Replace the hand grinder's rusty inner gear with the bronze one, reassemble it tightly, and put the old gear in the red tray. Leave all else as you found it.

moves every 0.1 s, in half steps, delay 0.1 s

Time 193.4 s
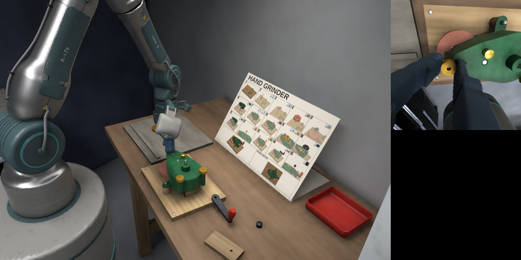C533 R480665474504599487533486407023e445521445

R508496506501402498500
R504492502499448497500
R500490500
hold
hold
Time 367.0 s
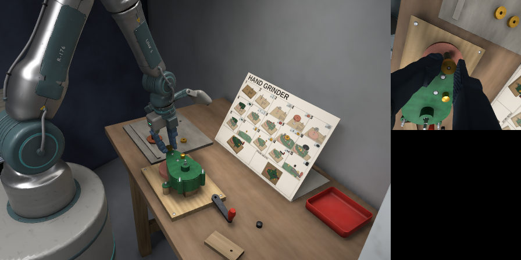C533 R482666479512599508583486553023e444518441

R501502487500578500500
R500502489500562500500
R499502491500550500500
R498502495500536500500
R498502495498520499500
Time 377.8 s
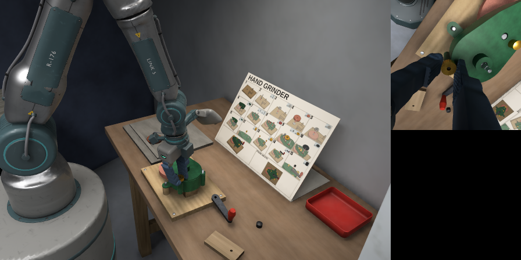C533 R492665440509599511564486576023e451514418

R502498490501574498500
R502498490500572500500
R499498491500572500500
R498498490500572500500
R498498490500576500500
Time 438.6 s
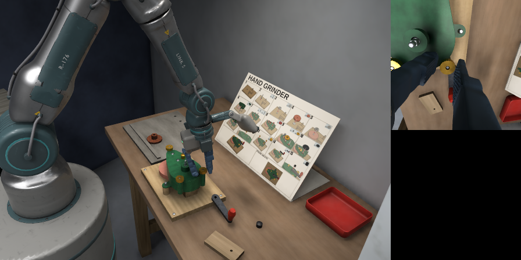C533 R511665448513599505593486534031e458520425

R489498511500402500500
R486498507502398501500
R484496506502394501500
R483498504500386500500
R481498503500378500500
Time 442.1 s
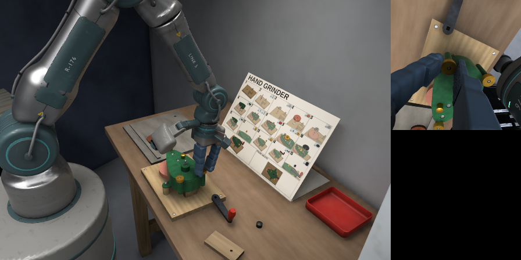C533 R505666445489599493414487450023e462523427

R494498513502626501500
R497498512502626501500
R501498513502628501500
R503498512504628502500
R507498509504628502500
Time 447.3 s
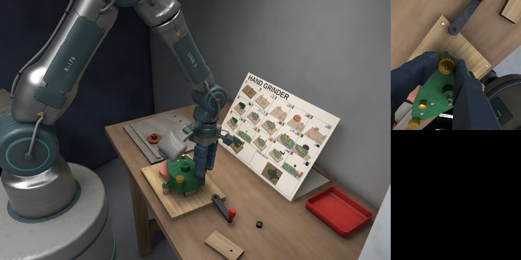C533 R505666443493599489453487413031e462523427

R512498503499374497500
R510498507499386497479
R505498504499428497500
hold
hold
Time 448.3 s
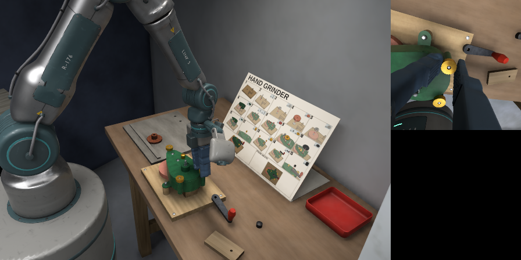C533 R509666444506599488545486412023e459521428

R484498497502628501500
R485498500502630501500
R485498504502630501500
R487498505502630501500
R488498508502630501500
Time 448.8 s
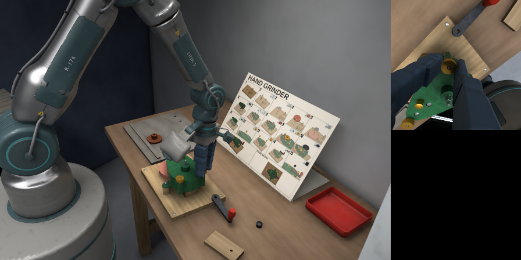C533 R505666445492599489442486420023e462523428

R489498511502630501500
R493498512502630501500
R495498511502630501500
R499498513502630501500
R502498512502630501500
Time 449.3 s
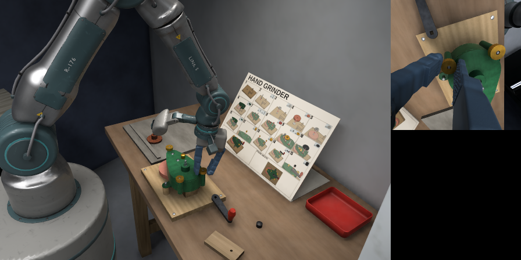C533 R504666448486599502402486517023e463523425

R504498511502630501500
R505498509502630501500
R508498506502630501500
R509500504502630501500
R511500500503628499500
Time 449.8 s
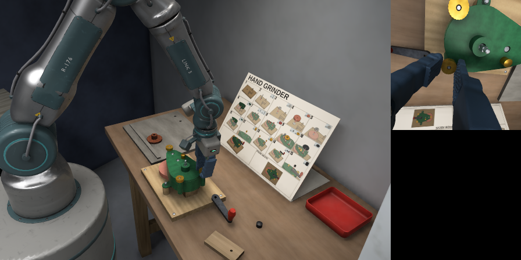C533 R507666450496599513473486595023e462522423

R510500498503626499500
R509500495503616499500
R507500494503608499500
R505500493503604499500
R504502491500600500500
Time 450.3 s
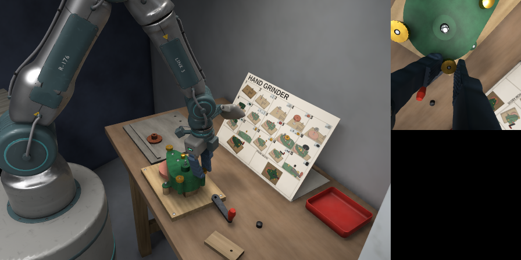C533 R510666449509599511566486574023e459520423

R504502491500600500500
R500502489500600500500
R500502489501598498500
R498502488501596498500
R496502489500588500500
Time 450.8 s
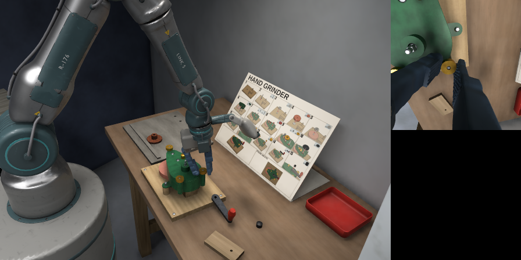C533 R511666447513599501599487501024e458520425

R495502491498572499500
R497502492498554499500
R496502494498544499500
R497502497500528500500
R496502498500514500500
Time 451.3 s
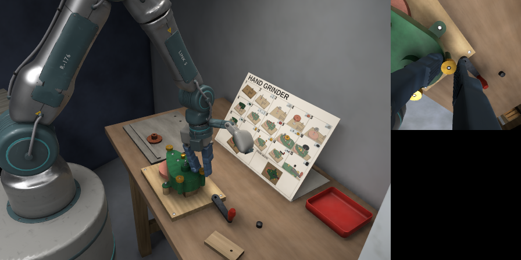C533 R510666445512599494587486453023e458520427

hold
hold
R498502499500502500510
R498502499500502500507
hold
R496500498
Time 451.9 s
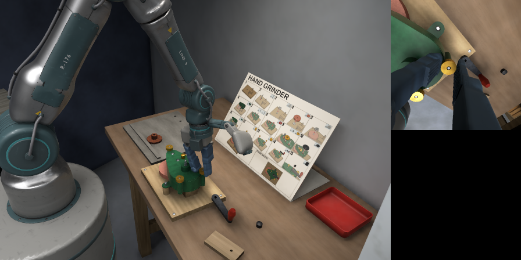C533 R510666445512599493586486450030e458521427

R496498498
R497482497
R500464496500498500500
R512456488506478501500
R525464478510454502500
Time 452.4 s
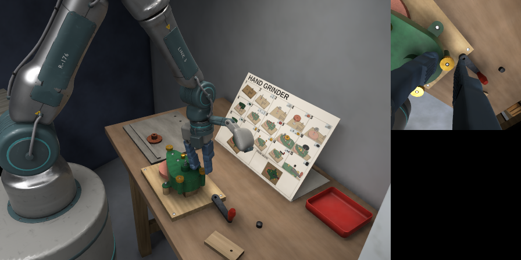C533 R511662445512599494586487451030e456519426

R535480469514440504500
R538504468515436506500
R536524467515436506500
R536540466514432508500
R535556463515422511500
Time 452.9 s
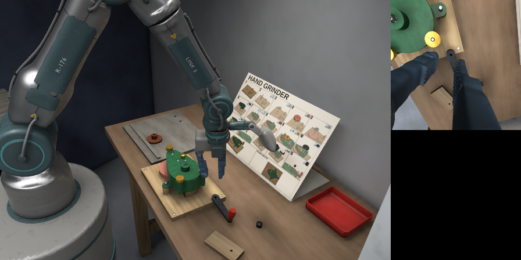C533 R520662438505599511600495499030e461520417

R531566468514424513500
R517566481509444508500
R502550494505470504500
R494524499
R496504498
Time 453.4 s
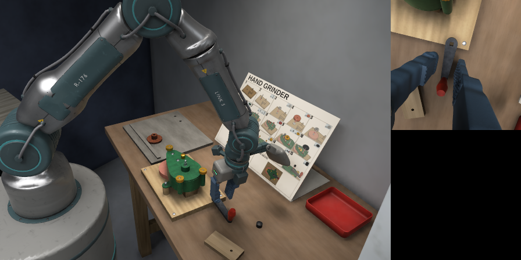C533 R525677433490598518589501545030e479533412

hold
R498498499
hold
hold
R496528500500498500500
R494554499
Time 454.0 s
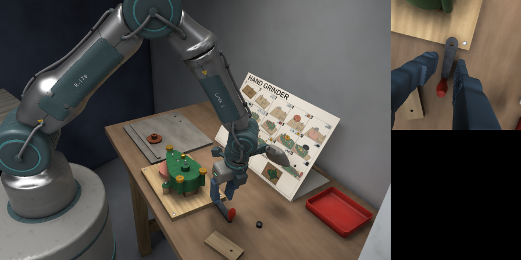C533 R525677432490598519590501544030e480534412

R493564501500498500500
R497546501
R494526499
R493510497
hold
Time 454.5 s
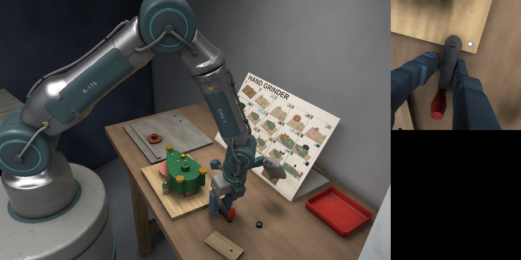C533 R524689433490598518589501546030e486542413

hold
hold
R498496499500500500480
hold
hold
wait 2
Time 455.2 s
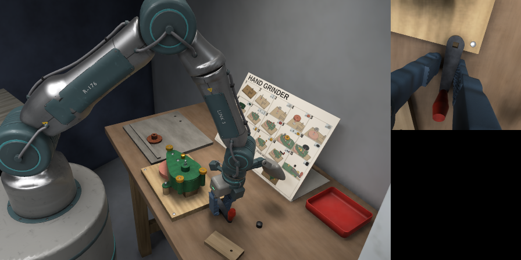C533 R524689432490598518589501545021e486542413

hold
hold
hold
R498484499
R497464501498500499500
R493430501495500496500
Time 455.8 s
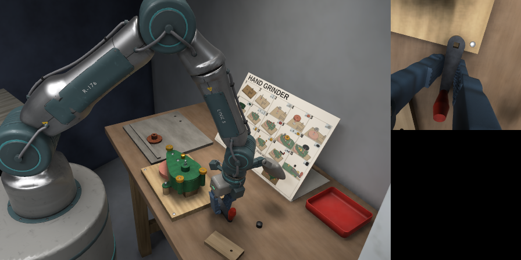C533 R524688432490598518589501545020e486542413

R484402502492498494500
R481384503488498493500
R475386507487498494500
R461404514487498494500
R443424521487496494500
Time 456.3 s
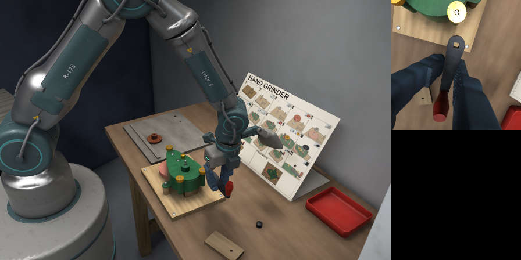C533 R520664433495599510589499546020e469525414

R420446529487496494500
R412460532487498494500
R433488524
R467510512496500498500
R491516501
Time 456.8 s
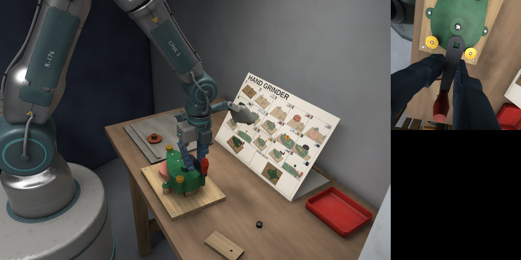C533 R503655440500600501588500548020e450514418

R498506499
hold
hold
R491498511486494503500
R486498522472492505500
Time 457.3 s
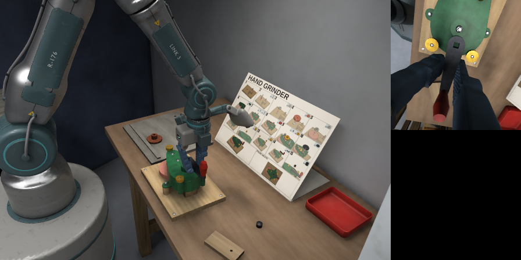C533 R503657440500600500588500548020e452515419

R486500527470492504500
R490498519478494501500
R491502505488496502500
R496504500
R498510499
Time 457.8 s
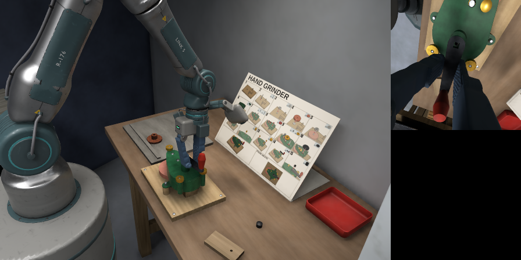C533 R501658444497598481585513552020e453518427

R499508502
R497506501
R497506501503500499500
R498508499508500497500
R498508499515500496500
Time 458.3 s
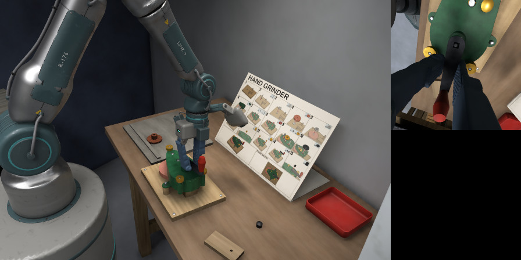C533 R501660444497598483585512552020e455519428

R498502499512500497500
R498498499
hold
hold
hold
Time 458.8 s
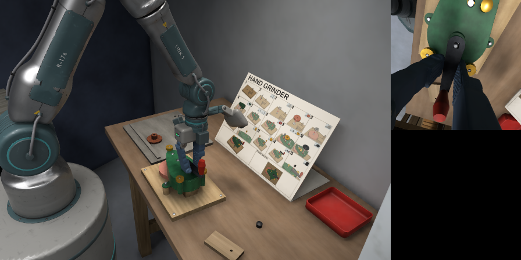C533 R501661444498599489585507553020e455518426

R497502501509498499500
R497506501519498497500
R498508499521500496500
R496506498514500497500
R498502499507500499500
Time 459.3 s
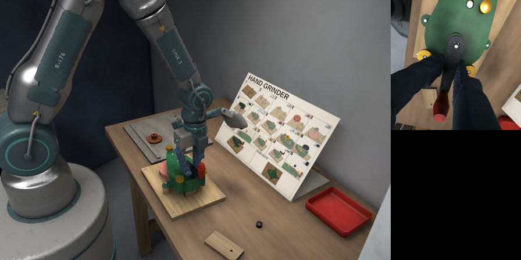C533 R501663444500600500584500554020e455518424

hold
hold
hold
R496498500505500504500
R496500500508500506510
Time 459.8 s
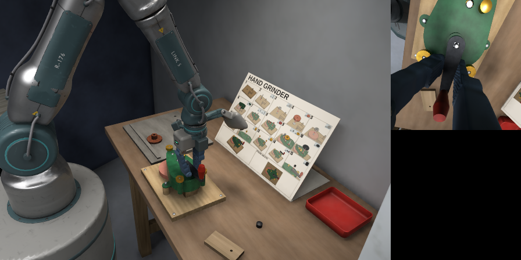C533 R501664445501600502584498554020e456518423

R496500498507500505500
hold
hold
R497494501
R499474502
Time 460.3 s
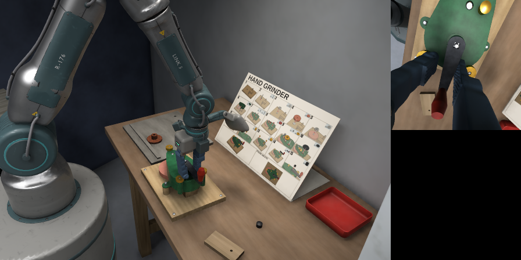C533 R501664445498600506584499554030e457518422

R501452503
R502440501
R503436499
R514428493501502498500
R531426483502502494500
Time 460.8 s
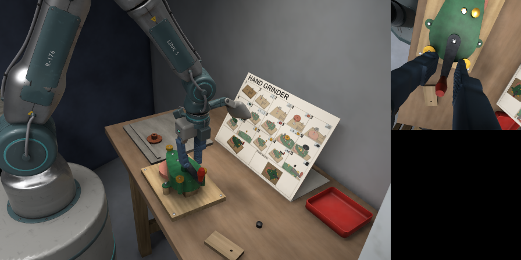C533 R502652445498600506584499554030e450514419

R558452466503504493500
R585488454501504492500
R596526450501506494500
R593548451501504492500
R586562452499504491500
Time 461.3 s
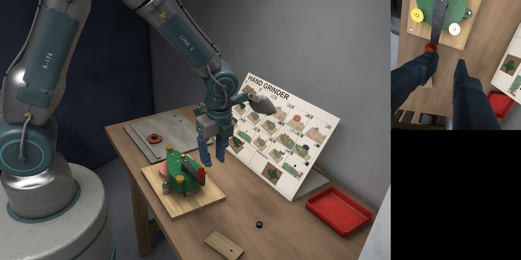C533 R520647435503600508586493551030e451514413

R583568453500504489497
R584570456500504489500
R584570456500504489500
R582570457500504489500
R575570458500506489500
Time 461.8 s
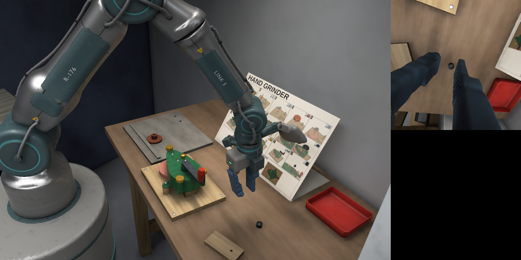C533 R542664424510599508587487548027e472526410

R555564469
R532556481501502494500
R514534493
hold
hold
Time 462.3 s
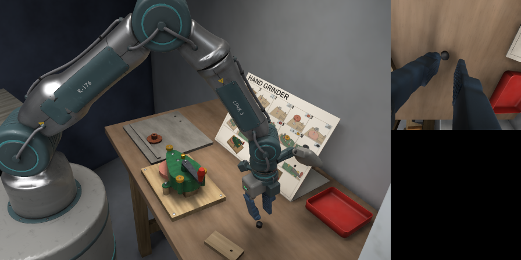C533 R553678418515599508587483546027e484539408

hold
hold
R494526498
R490550498
R490548498500502500500
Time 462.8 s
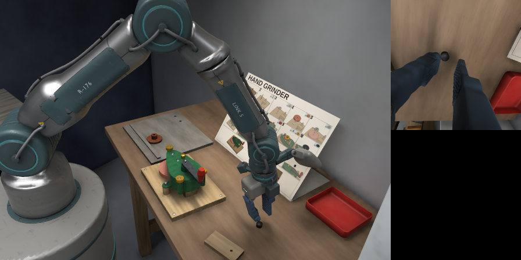C533 R552681418515599508587483546027e485539408

R496522498
R498518499
R496528498
R494526498
R494510498
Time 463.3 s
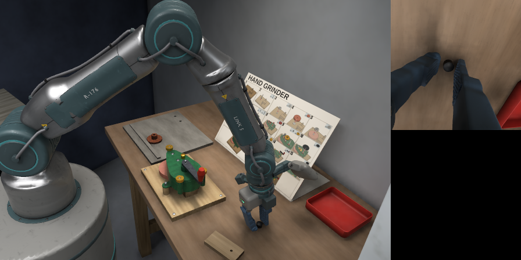C533 R551690418515599508587483545027e490545408

hold
hold
hold
R497498501500500500483
hold
hold
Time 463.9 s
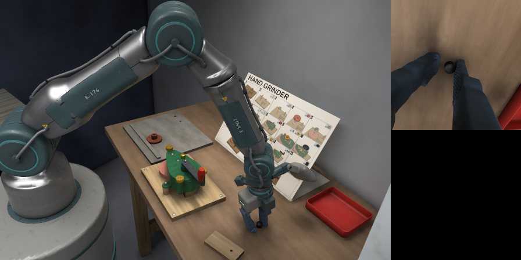C533 R551690418515599508587483545027e490546408

hold
hold
hold
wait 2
R496482498
R496462498
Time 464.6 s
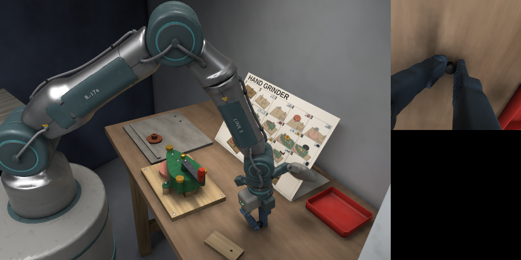C533 R551691418515599508587483545016e490546408

R493420501501498498500
R486390507500496500500
R463382521500494500500
R434398537499494502500
R413412550500494500500
